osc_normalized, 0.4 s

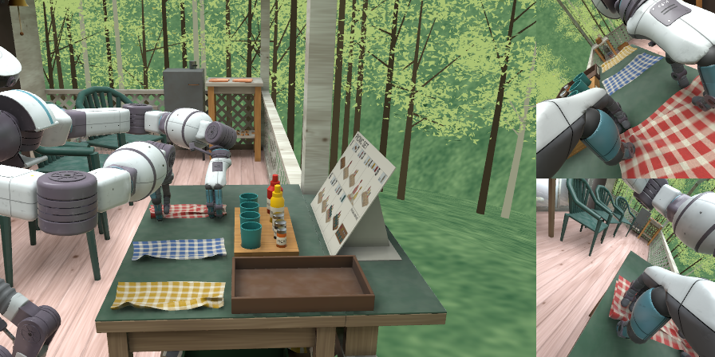R 494 313 21, -1 1 -100, -32 95 1, 31, tips 21 32 153, 30 84 155, 6 83 155. L 656 379 21, 0 1 -100, -32 95 1, 30, tips 21 -32 153, 30 -83 155, 5 -83 154. Base. Camera 1215 -1056 633, -24 92 -31, 97 26 1

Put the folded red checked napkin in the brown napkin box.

[-0.006, 0.027, 0.003, 0.000, 0.000, 0.000, 0.68, -0.004, 0.042, 0.002, 0.000, -0.029, 0.000, 0.000, -0.036, 0.000, -0.008, 0.023, -0.002, 0.000, 0.000, 0.000, 0.66, 0.001, -0.023, -0.001, -0.001, 0.048, -0.003, 0.007, 0.031, 0.000, 0.000, 0.000, 0.000]
